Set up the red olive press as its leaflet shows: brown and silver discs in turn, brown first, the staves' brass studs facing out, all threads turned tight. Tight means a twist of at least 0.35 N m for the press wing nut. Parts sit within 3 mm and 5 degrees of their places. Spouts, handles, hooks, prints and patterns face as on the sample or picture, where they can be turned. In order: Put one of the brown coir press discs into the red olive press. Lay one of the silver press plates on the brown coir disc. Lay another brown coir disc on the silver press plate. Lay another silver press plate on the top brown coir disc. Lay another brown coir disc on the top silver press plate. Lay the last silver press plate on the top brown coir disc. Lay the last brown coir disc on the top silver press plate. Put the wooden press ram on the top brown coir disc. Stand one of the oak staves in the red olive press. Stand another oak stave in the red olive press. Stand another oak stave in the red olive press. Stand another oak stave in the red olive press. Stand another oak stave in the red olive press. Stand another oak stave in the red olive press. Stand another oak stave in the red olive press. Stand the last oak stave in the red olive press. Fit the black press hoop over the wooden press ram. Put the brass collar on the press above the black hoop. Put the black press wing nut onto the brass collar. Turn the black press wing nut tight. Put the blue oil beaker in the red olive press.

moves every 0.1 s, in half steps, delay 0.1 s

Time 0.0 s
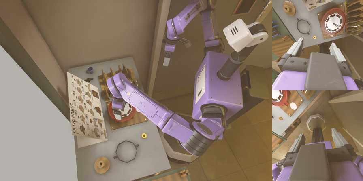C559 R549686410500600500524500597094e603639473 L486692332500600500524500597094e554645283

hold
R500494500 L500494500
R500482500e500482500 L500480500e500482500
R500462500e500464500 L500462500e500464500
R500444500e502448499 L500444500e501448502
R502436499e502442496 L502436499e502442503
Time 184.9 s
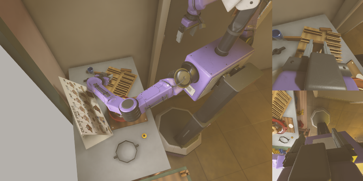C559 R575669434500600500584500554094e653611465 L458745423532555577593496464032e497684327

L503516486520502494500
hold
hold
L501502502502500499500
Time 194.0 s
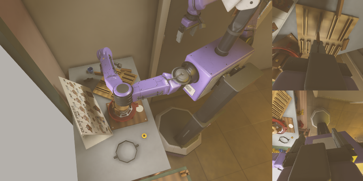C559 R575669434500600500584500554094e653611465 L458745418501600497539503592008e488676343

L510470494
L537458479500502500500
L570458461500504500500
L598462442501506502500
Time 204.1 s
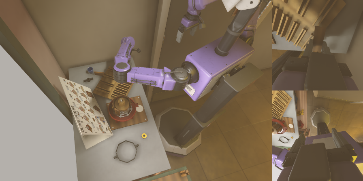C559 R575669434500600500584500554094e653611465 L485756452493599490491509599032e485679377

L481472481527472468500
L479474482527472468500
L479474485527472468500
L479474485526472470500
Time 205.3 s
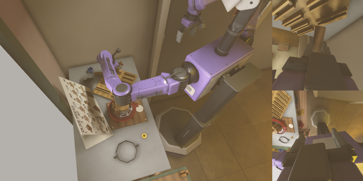C559 R575669434500600500584500554094e653611465 L475744444537582544441484579032e488680345

L473496484526472470500
L473500484526472470500
L473502484527472468500
L473506484527472468500
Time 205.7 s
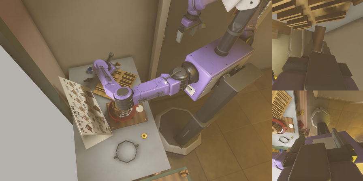C559 R575669434500600500584500554094e653611465 L470743441542564564425485565032e490680339

L472508482527472468500
L470508483527472468500
L469510482527472468500
L469514482527472468500
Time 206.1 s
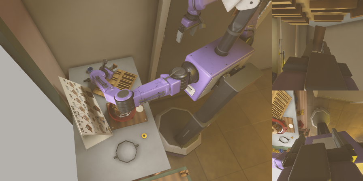C559 R575669434500600500584500554094e653611465 L466744439542547578415490552032e491681338

L469520482526472470500
L477528486521478477500
L485534491514486484500
L493528497
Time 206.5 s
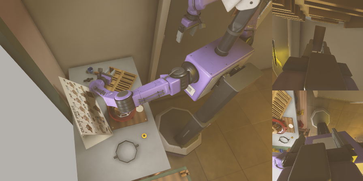C559 R575669434500600500584500554094e653611465 L460747435535528589407499537032e490683338

hold
L500504500500498500500
hold
L502498499
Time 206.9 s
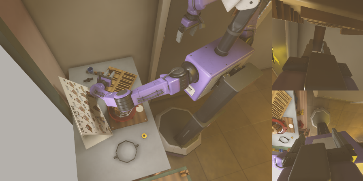C559 R575669434500600500584500554094e653611465 L459751435533524591406501534032e490685340

hold
hold
L497500499494506502500
L496500498488510503500
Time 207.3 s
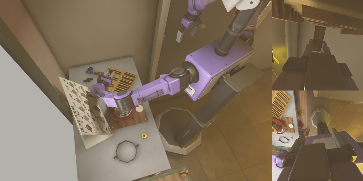C559 R575669434500600500584500554094e653611465 L460751435533525591406501534032e490685340

L498502497
L501506497
L501512497
L499516498
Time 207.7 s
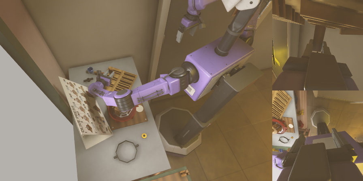C559 R575669434500600500584500554094e653611465 L459751434536530588407502538032e490685341

L500518500
L500520500
L502520499
L502518499
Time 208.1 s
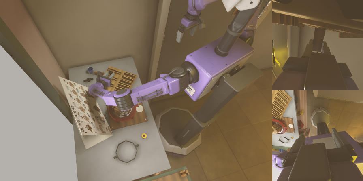C559 R575669434500600500584500554094e653611465 L459754434537530588407502538032e489686342

L502512499
hold
hold
hold
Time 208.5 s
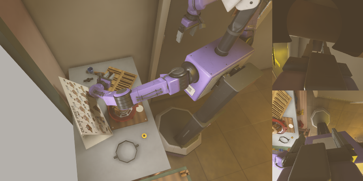C559 R575669434500600500584500554094e653611465 L459757434536530588407502538032e489687344

L500500500500500500516
hold
hold
hold
